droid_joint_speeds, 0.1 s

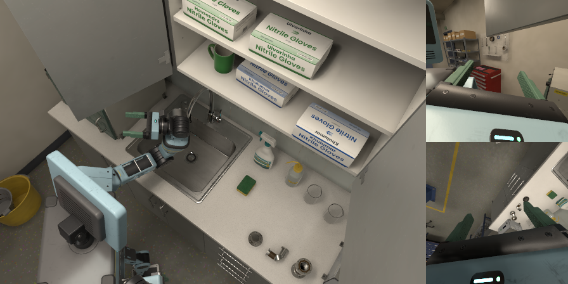R joints -3 146 61 78 -39 115 -139, 296 -252 1523, 18 0 -98, 0 100 0, 110. L joints 70 30 -3 105 33 97 -22, 186 399 1469, -98 9 18, 4 97 -23, 97. Torso joints 515. Camera 409 -354 2547, 7 50 -86, 99 -14 1

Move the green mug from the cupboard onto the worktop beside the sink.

[-0.01, 0.00, 0.00, -0.02, -0.01, 0.01, -0.01, 0.00, 0.35, -0.37, -0.17, -0.27, 0.36, 0.07, 0.15, 0.12, 0.000]
